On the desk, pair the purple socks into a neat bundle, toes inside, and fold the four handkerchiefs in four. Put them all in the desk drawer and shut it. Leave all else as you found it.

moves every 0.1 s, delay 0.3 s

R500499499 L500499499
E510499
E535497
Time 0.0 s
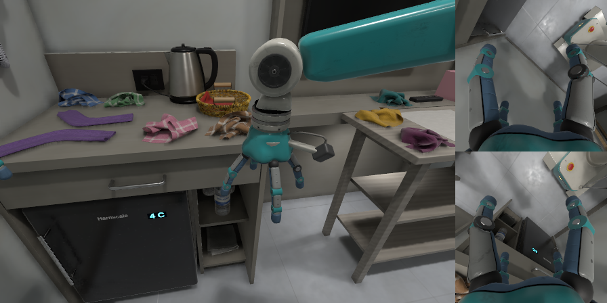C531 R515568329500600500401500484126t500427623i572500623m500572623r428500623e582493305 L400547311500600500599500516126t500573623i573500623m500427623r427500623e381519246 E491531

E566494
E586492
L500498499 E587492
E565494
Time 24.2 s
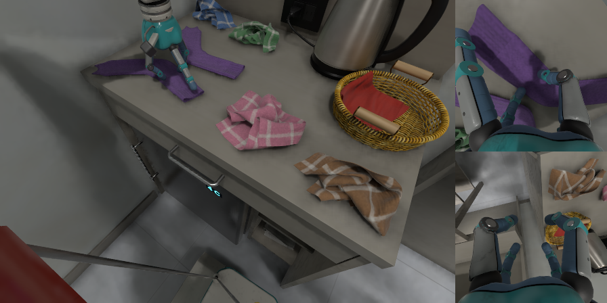C554 R579546270509594533501467594059t500464623i537500623m500536623r463500623e618512197 L465579370500600500425500434032t500523623i596500608m500478623r404500608e413509322 E531554

Lt500497499i499500501m500505499r501500501
L499499500t500493498i495500504m500510497r505500504
hold
Lt500495498i495500504m500507497r505500504
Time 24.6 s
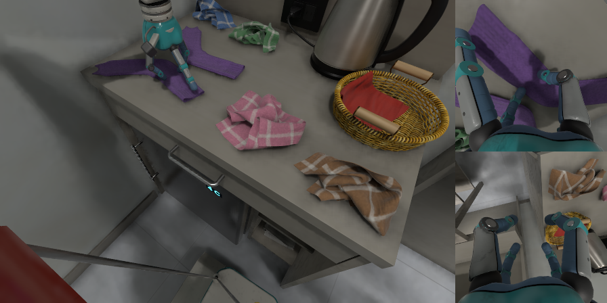C554 R579546270509594533501467594059t500464623i537500623m500536623r463500623e618512197 L466579370500600500425500434031t500522623i596500608m500478622r404500608e413509322 E531554

Lt500496499i495500504m500505498r505500504
Lt500499500i495500504m500501500r505500504
Lt500501501i494500504m500498502r506500504
L500499499t500509503i507500494m500489504r493500494
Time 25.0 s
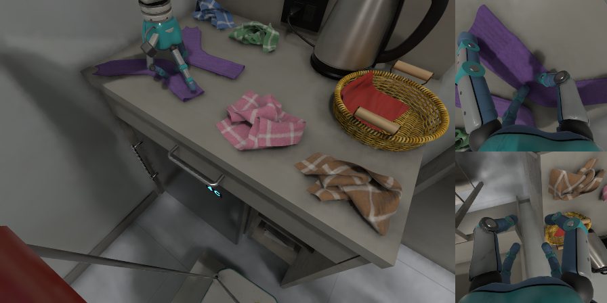C554 R579546270509594533501467594059t500464623i537500623m500536623r463500623e618512197 L466580370500600500425500434015t500515620i591500612m500487619r409500612e413509322 E531554

hold
Lt500506502
Lt500503501m500495501
L499499500m500496501
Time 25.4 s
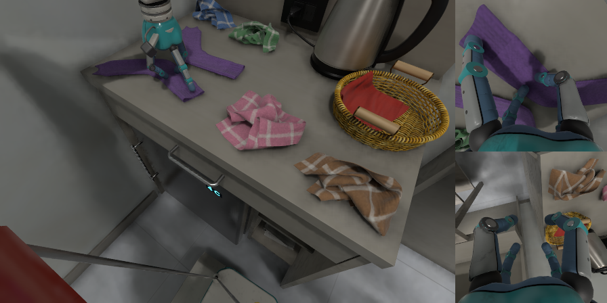C554 R579546270509594533501467594059t500464623i537500623m500536623r463500623e618512197 L466580370500600500425500434018t500517621i588500615m500486621r413500615e413509322 E531554

Lm500496501
Lt500503500
hold
Lt500502501
Lm500497501
hold
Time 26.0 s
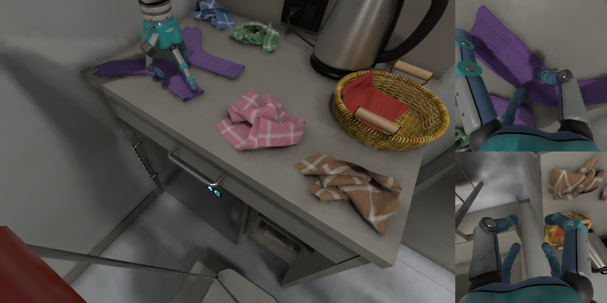C554 R579546270509594533501467594059t500464623i537500623m500536623r463500623e618512197 L466579370500600500425500434031t500523623i596500609m500478623r404500609e413509322 E531554

L500500499
Lm500497501
hold
L501500498
L503500497
L504500496
L505500495m500498501
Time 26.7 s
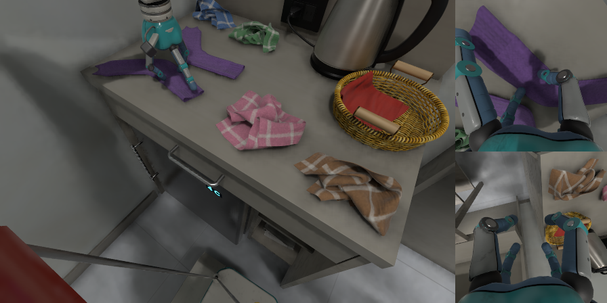C554 R579546270509594533501467594059t500464623i537500623m500536623r463500623e618512197 L466579370500600500425500434032t500523623i596500609m500477623r404500609e413509322 E531554

L506500494m500498502
L506500493t500501500
L506500493
L506501493m500498501
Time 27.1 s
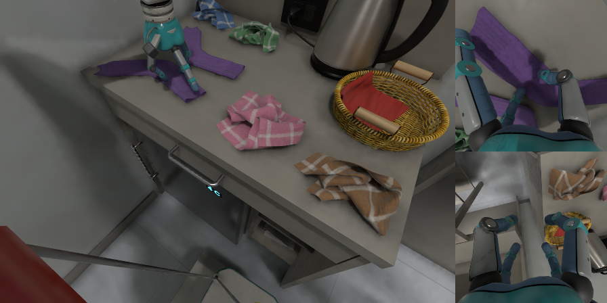C554 R579546270509594533501467594059t500464623i537500623m500536623r463500623e618512197 L467579369500600500425500434032t500523623i596500609m500477623r404500609e413509322 E531554

L506501493
L506500493t500499500
L506500493
L506501493
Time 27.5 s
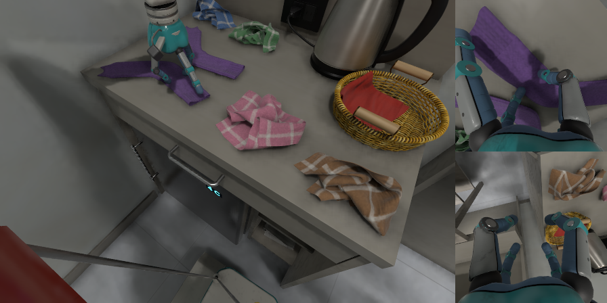C554 R579546270509594533501467594059t500464623i537500623m500536623r463500623e618512197 L470579366500600501425500434033t500523623i596500609m500477624r404500609e414510322 E531554

L506501493m500498500
L506500492
L506500493
L506500493
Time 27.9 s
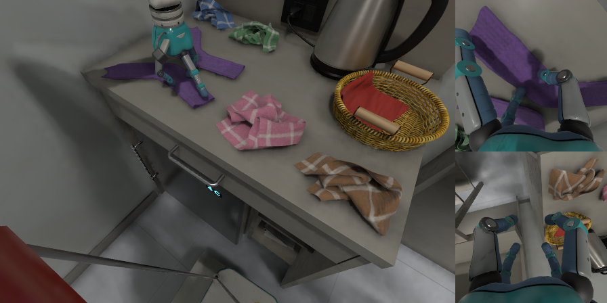C554 R579546270509594533501467594059t500464623i537500623m500536623r463500623e618512197 L472579364500600501425500434032t500522623i596500609m500477624r404500609e415511322 E531554

L506500493t500501500
L506500494
L506500494
L505500494
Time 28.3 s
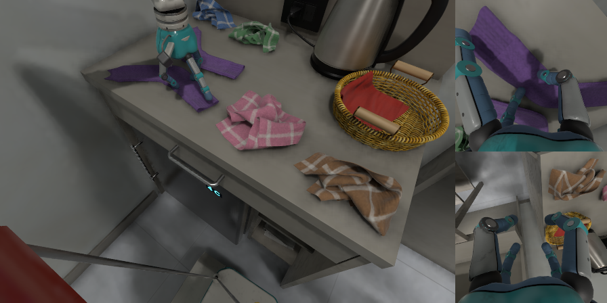C554 R579546270509594533501467594059t500464623i537500623m500536623r463500623e618512197 L475579361500600501425500434032t500522623i596500609m500477623r404500609e415512321 E531554

L503500496
L502500497
hold
Lm500499501
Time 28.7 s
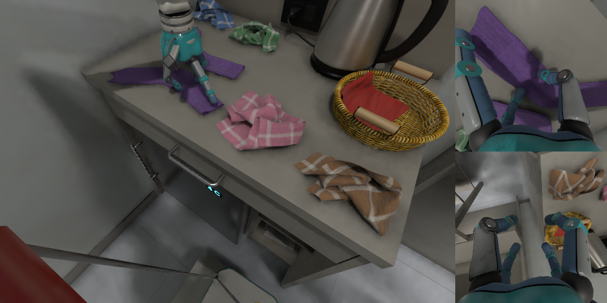C554 R579546270509594533501467594059t500464623i537500623m500536623r463500623e618512197 L477579359500600501425500434032t500523623i596500609m500477623r404500609e417512321 E531554

hold
hold
L501491500500503500500t500506500m500493500
L503483500500506500500t500507500m500492500
L504477502500509500500t500504500m500495500
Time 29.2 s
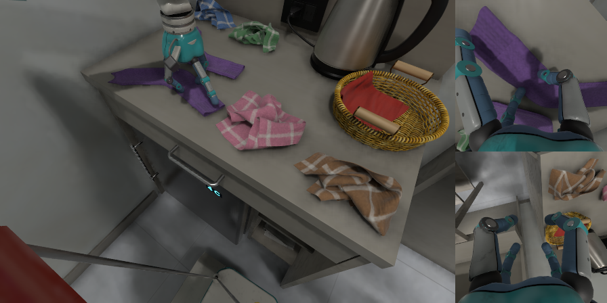C554 R579546270509594533501467594059t500464623i537500623m500536623r463500623e618512197 L478579358500600501425500434032t500523623i596500609m500477623r404500609e417513321 E531554

L505477502499512500500m500499500
L506485503499514500500t500499500m500501500
L506493503500515500500
L506496503500515500500
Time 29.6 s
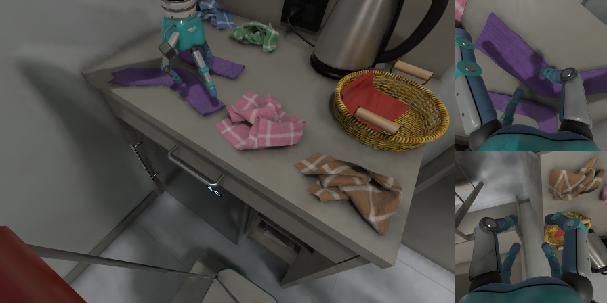C554 R579546270509594533501467594059t500464623i537500623m500536623r463500623e618512197 L479574359500600500420500440044t500529623i596500609m500471623r404500609e416510323 E531554

L506497504500515500500
L506497504500515500500
L506497504500515500500
L505497504500515500500
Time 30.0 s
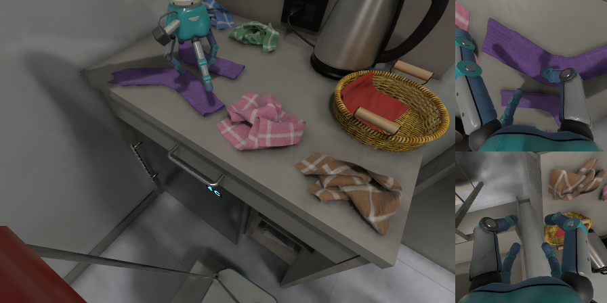C554 R579546270509594533501467594059t500464623i537500623m500536623r463500623e618512197 L482569360500600500409500460043t500528623i596500609m500472623r404500609e419507325 E531554

L506497504500515499500
L506498504500515499500
L506498504500515500500
L506497505500515500500
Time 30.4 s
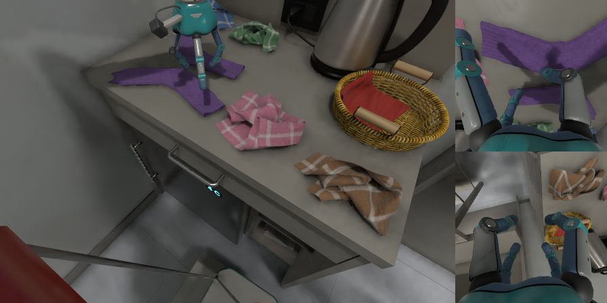C554 R579546270509594533501467594059t500464623i537500623m500536623r463500623e618512197 L485569362500600500401500485042t500528623i596500609m500472623r404500609e422505327 E531554

L506498505500514500500
L506498506501514500500
L507498506501515500500
L507498505500515500500
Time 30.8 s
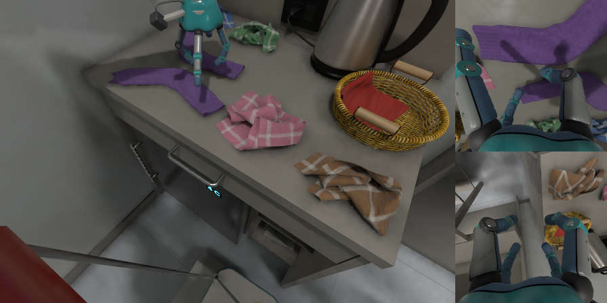C554 R579546270509594533501467594059t500464623i537500623m500536623r463500623e618512197 L488568365500600499400500508042t500528623i596500609m500472623r404500609e425504329 E531554

L508498506500515500500
L507498507500515500500
L507498507500515500500
L508499506500515500500
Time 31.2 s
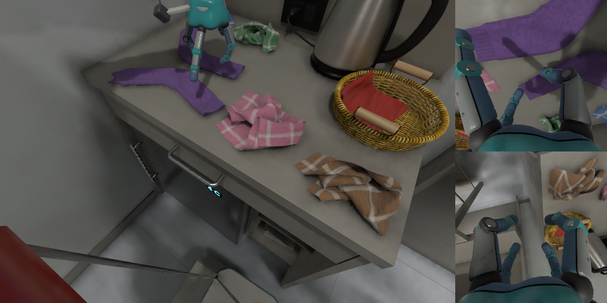C554 R579546270509594533501467594059t500464623i537500623m500536623r463500623e618512197 L491568367500600500405500530042t500528623i596500609m500472623r404500609e429502330 E531554

L508498507500515500500
L509498508500515500500
L510500508501515500500
L509506508501513500500
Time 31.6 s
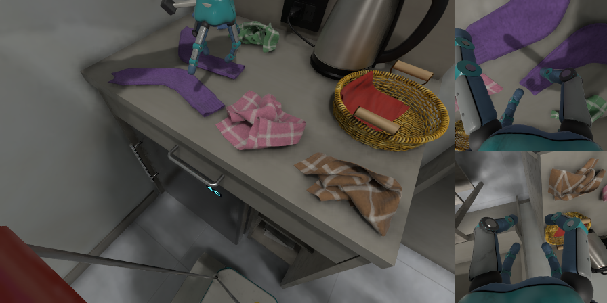C554 R579546270509594533501467594059t500464623i537500623m500536623r463500623e618512197 L494568370500600499413500549042t500528623i596500609m500472623r404500609e434501331 E531554

L509513508500512500500
L508517507500510500500
L506516506501507500500
L503509503
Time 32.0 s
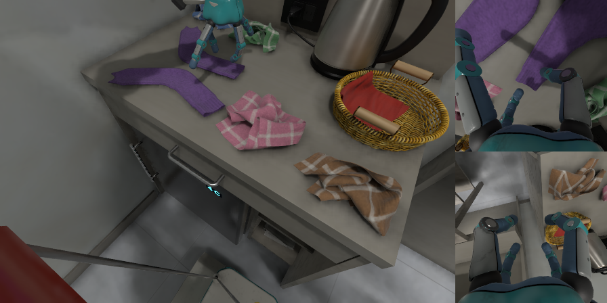C554 R579546270509594533501467594059t500464623i537500623m500536623r463500623e618512197 L499570375500600500427500569042t500528623i596500609m500472623r404500609e441500332 E531554

L500502500500501500500
hold
hold
L500501500
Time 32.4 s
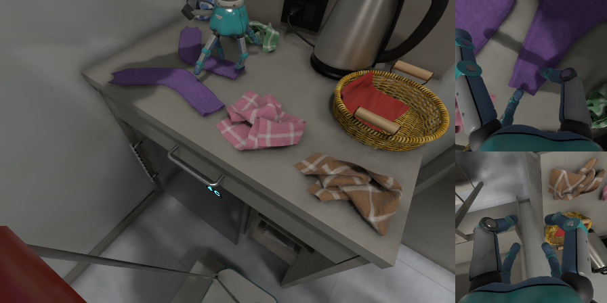C554 R579546269509594533501467594059t500464623i537500623m500536623r463500623e618512197 L501576377500600500434500575042t500528623i596500609m500472623r404500609e450501330 E531554

L500504500
L500505499
L500505499
hold
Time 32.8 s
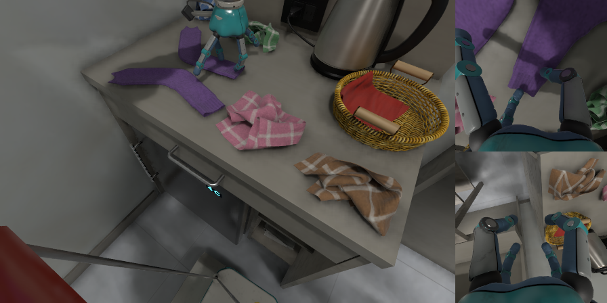C554 R579546270509594533501467594059t500464623i537500623m500536623r463500623e618512197 L501577377500600500434500575042t500528623i596500609m500472623r404500609e450501330 E531554

hold
hold
L499499500
L499500499
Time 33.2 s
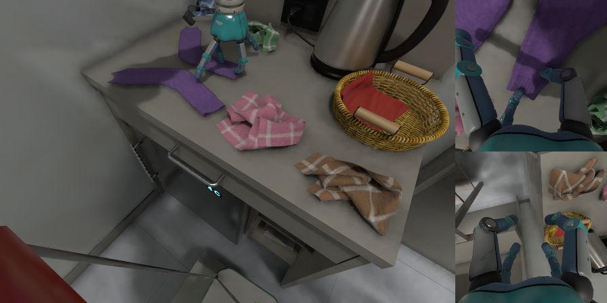C554 R579546270509594533501467594059t500464623i537500623m500536623r463500623e618512197 L501579377500600500434500575042t500528623i596500609m500472623r404500609e452502329 E531554

L500501499
L500502499
L500502499
L499502500
hold
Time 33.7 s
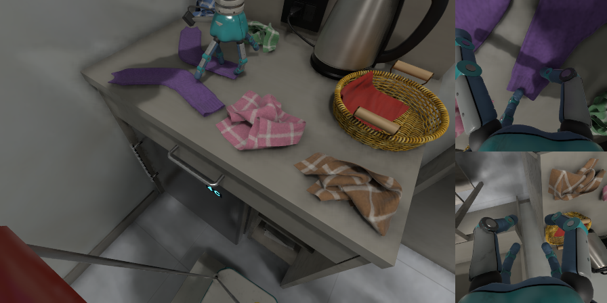C554 R579546269509594533501467594059t500464623i537500623m500536623r463500623e618512197 L501579377500600500434500575042t500528623i596500609m500472623r404500609e452502329 E531554

hold
L499501499
hold
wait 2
Lt500496501m500504501
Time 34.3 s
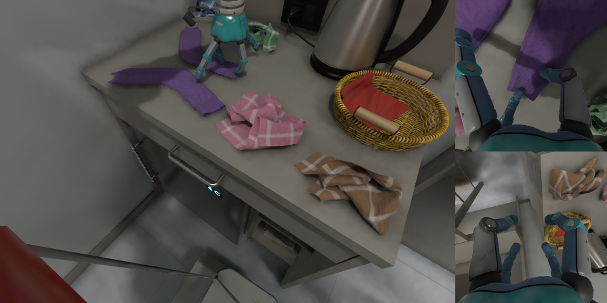C554 R579546270509594533501467594059t500464623i537500623m500536623r463500623e618512197 L501579377500600500434500575041t500527623i596500609m500473623r404500609e453502329 E531554

Lt500496500
L499502499t500495500m500504500
Lt500495500m500505500
Lt500495500m500504500
L499501499t500495500m500504500
Lt500496500m500504500
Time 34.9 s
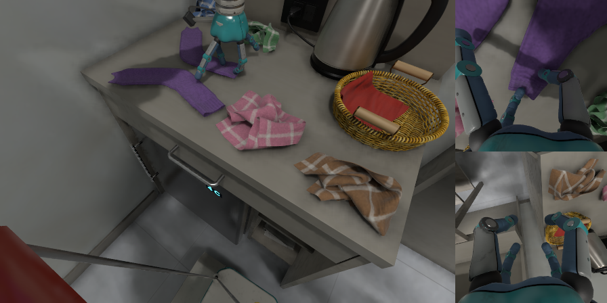C554 R579546270509594533501467594059t500464623i537500623m500536623r463500623e618512197 L501579377500600500434500575033t500523623i596500609m500477623r404500609e453502329 E531554

Lt500496501
Lt500496501m500503501
L499502499t500496500m500503501
L499502499t500495500m500504501
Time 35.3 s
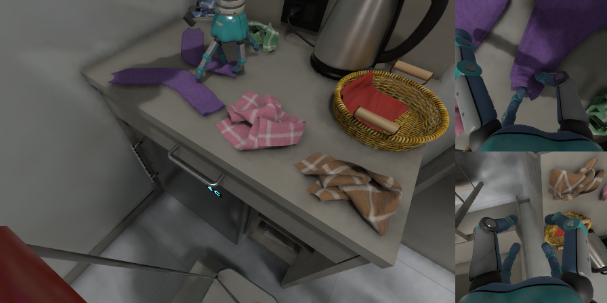C554 R579546270509594533501467594059t500464623i537500623m500536623r463500623e618512197 L501579377500600500434500575022t500517623i596500609m500482622r404500609e453502329 E531554

Lt500495500m500504500
Lm500504500
L499501498t500496501m500504501
L499501498t500496501m500503501
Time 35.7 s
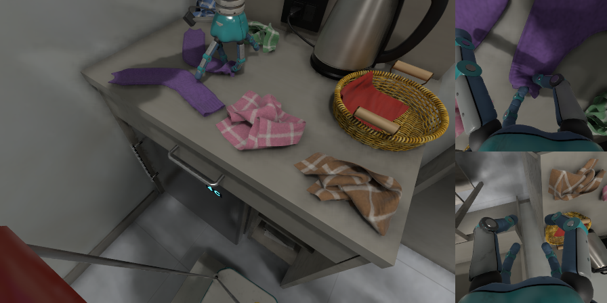C554 R579546270509594533501467594059t500464623i537500623m500536623r463500623e618512197 L501579377500600500434500575012t500511623i596500609m500486623r404500609e453502329 E531554

Lt500496500m500504500
L498502499t500495500m500505500
Lm500506500
Lt500492496i500500501m500510495r500500501
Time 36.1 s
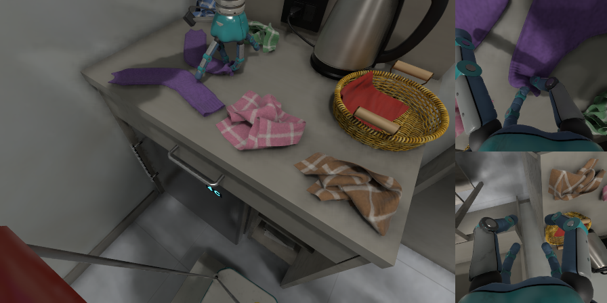C554 R579546270509594533501467594059t500464623i537500623m500536623r463500623e618512197 L501579377500600500434500575002t500506623i596500609m500491623r404500609e453502329 E531554

Lt500480486i498500502m500527481r502500502
L498502499t500470475i495500504m500538464r505500504
L499502499500500500500t500468473i495500504m500540460r505500504
Li495500504m500540461r505500504
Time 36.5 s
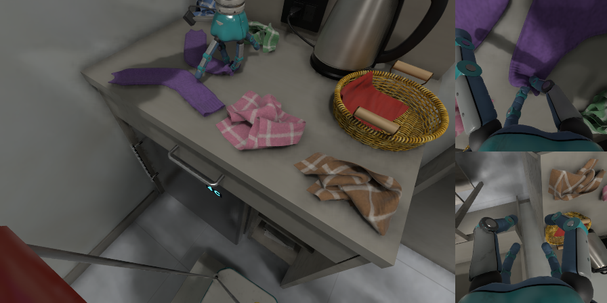C554 R579546270509594533501467594059t500464623i537500623m500536623r463500623e618513197 L501579377500600500434500575000t500505625i596500608m500491625r404500608e452502329 E531554

L498501499i495500504r505500504
Li495500504r505500504
Li494500504r506500504
L499502499i494500504r506500504
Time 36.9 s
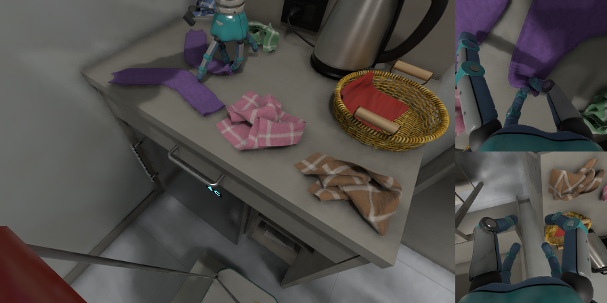C554 R579546269509594533501467594059t500464623i537500623m500536623r463500623e618512197 L501579377500600500434500575000t500504624i591500612m500491624r409500612e452502329 E531554

Li494500504r506500504
Li494500503r506500503
hold
L499501499i497500502
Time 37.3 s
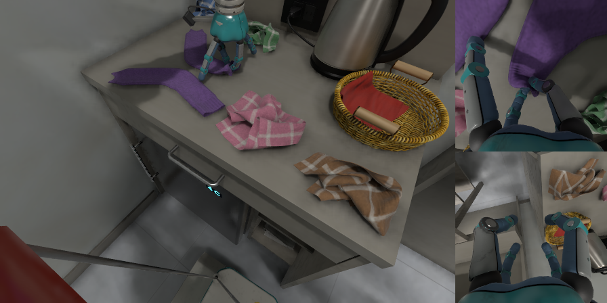C554 R579546270509594533501467594059t500464623i537500623m500536623r463500623e618512197 L501579377500600500434500575000t500504624i585500617m500491624r415500617e452502329 E531554

Li496500502r504500502
hold
Li499500500
L499502499i499500500
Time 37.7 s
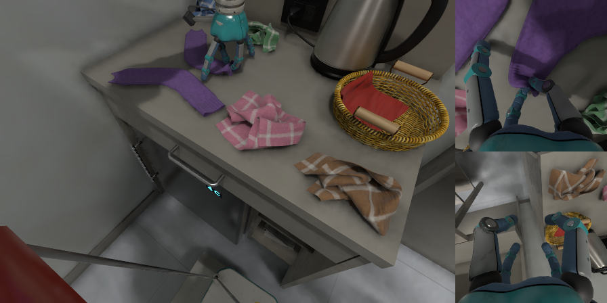C554 R579546270509594533501467594059t500464623i537500623m500536623r463500623e618512197 L501579377500600500434500575000t500504624i579500620m500491624r421500620e452502329 E531554

Li499500500
hold
hold
L499501499
hold
hold
hold
L499502499
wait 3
L498496500
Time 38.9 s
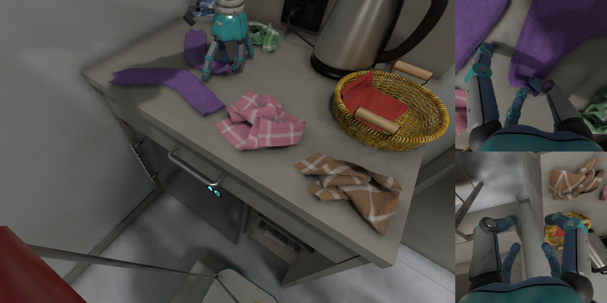C554 R579546270509594533501467594059t500464623i537500623m500536623r463500623e618512197 L501579377500600500434500575000t500504624i575500622m500491624r424500622e452502329 E531554

L497491500
L495486501
L495481501
L494477501
L493476502
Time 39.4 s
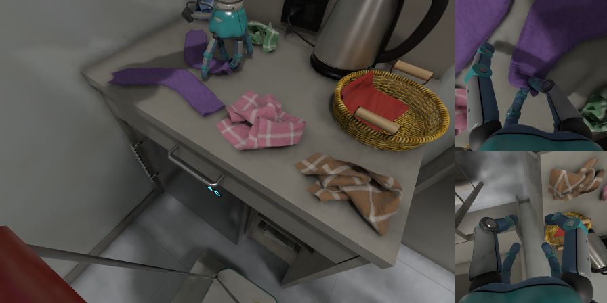C554 R579546269509594533501467594059t500464623i537500623m500536623r463500623e618512197 L501578377500600500434500575000t500504624i575500622m500491624r424500622e451502329 E531554

L492477502
L491477501
L490477500
L489478499
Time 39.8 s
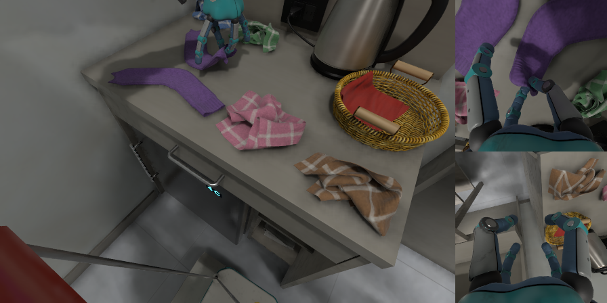C554 R579546270509594533501467594059t500464623i537500623m500536623r463500623e618512197 L498569378500600500434500575000t500504624i575500622m500491624r424500622e444499332 E531554

L488479497
L488479497
L487478496
L485479495
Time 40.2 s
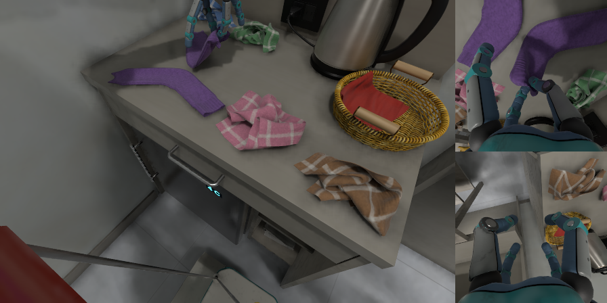C554 R579546270509594533501467594059t500464623i537500623m500536623r463500623e618512197 L493558378500600500434500575000t500504624i575500622m500491624r424500622e437495334 E531554

L485481495
L486483496
L489486496
L492490496
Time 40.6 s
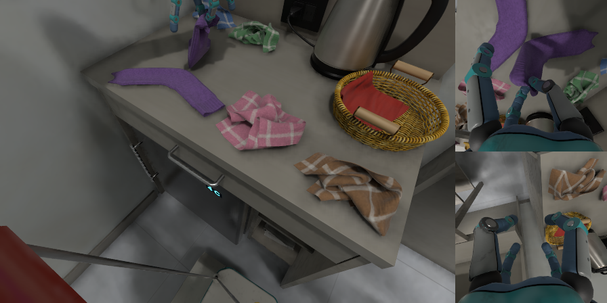C554 R579546270509594533501467594059t500464623i537500623m500536623r463500623e618512197 L487549376500600500434500575000t500504624i575500622m500491624r424500622e428492335 E531554

L496494498
hold
hold
hold
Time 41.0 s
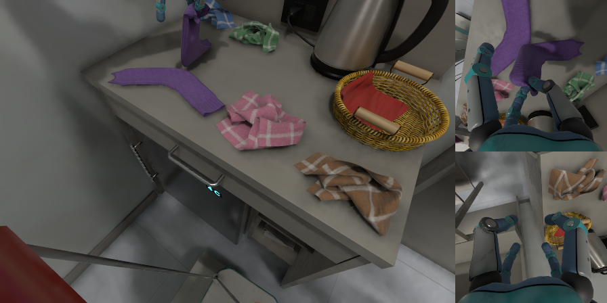C554 R579546270509594533501467594059t500464623i537500623m500536623r463500623e618512197 L483545375500600500434500575000t500504624i575500622m500491624r424500622e422490335 E531554

L500498499
R500494499e499497499 L499494499e500495500
R500487499e498491499 L499488500e500490499
R499481499e497485499 L500481500e501486499
R499477499e498482500 L500476499e501483499
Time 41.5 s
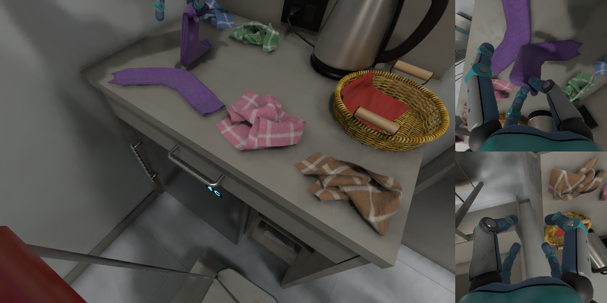C554 R579546269509594532501467595059t500464623i537500623m500536623r463500623e618512197 L483544375500600500434500575000t500504624i575500622m500491624r424500622e422489335 E531554

R500473500e499480501 L499473499e500481499
R500474500e499480501 L499475499e500481499
R499478499e498481500 L500478499e501482499
R499480499e498482499 L500479499e501482499
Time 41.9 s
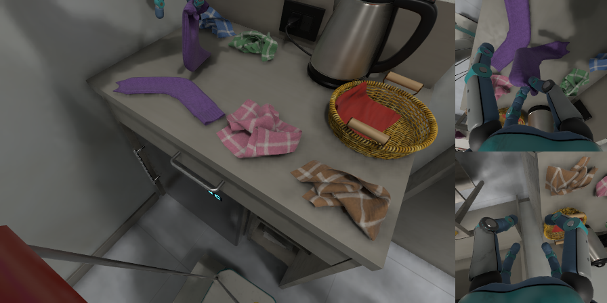C555 R580540266509594533501467594059t500464623i537500623m500536623r463500623e618510193 L484539372500600500435500576000t500504624i575500622m500491624r424500622e424487332 E531554

R499480499e498482499 L500479499e501482499
R500479499e499481499 L499479499e501481499
R500478499e499481499 L499478499e500481499
R500478499e499481500 L500478500e501481499
